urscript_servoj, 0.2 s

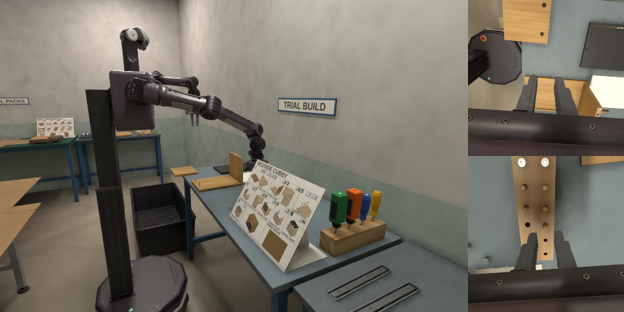R joints 78 18 -118 34 -61 19 24, 620 -276 101, 0 0 -100, 100 0 0, 22. L joints 127 58 -122 111 -83 17 49, 444 292 364, -1 0 -100, 100 0 -1, 22. Torso joints 876. Base. Camera -2 -1345 556, 40 88 -24, 91 -41 0
servoj([1.3613, 0.3105, -2.0620, 0.5964, -1.0700, 0.3256, 0.4231]) # right
rq_move(203) # right
servoj([2.2160, 1.0121, -2.1361, 1.9438, -1.4554, 0.3010, 0.8528]) # left
rq_move(203) # left
set_torso([0.876])
set_base([0.000, 0.000, 0.0000])

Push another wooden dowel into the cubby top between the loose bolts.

servoj([1.3625, 0.3160, -2.0579, 0.6083, -1.0701, 0.3182, 0.4272]) # right
set_base([0.000, 0.000, 0.0002])
